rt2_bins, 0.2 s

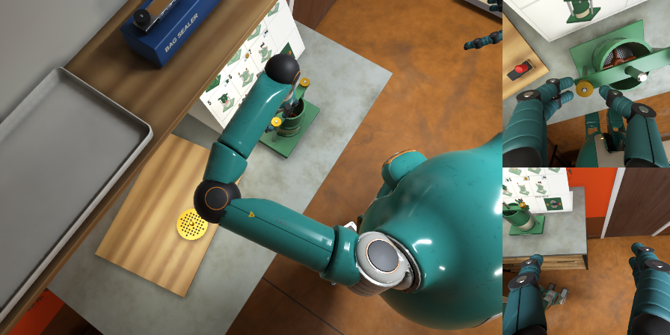R 320 -375 312, 66 25 -71, 35 -94 0, 126, tips 0 -75 146, 12 74 147, -12 74 147. L 464 143 165, 0 -1 -100, -5 -100 1, 37, tips 0 28 145, 12 -27 147, -12 -27 146. Base. Camera 159 435 1048, 25 -17 -95, -58 -81 -1

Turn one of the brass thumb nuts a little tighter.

0 128 128 128 128 128 128 0 128 128 128 128 128 128 128 128 128 128 128 123 128 128 128 180 128 128 128 128 128 128 128 128 128 128 128 128
